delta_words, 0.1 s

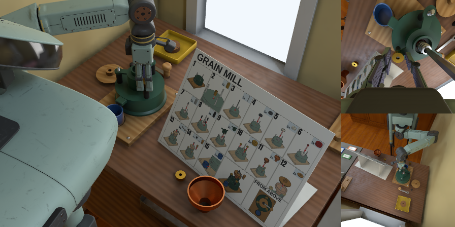R -77 858 938, 0 100 0, 7 0 100, 36. Base. Camera 1004, 0 73 68, 100 1 0

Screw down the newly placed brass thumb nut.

R ccw 31 B500500500
